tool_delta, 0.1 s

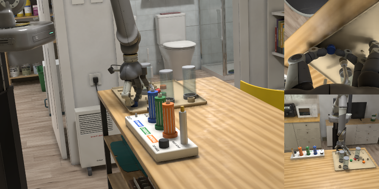R -70 515 1876, 0 100 2, 40 -2 91, 22, tips 0 -26 158, 30 116 164, 0 20 160, -30 116 164. Base. Camera 534, -2 25 97, 100 7 0

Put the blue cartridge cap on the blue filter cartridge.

R500500501500500500485t500504499i500492505m500496498r500492505 B500500500
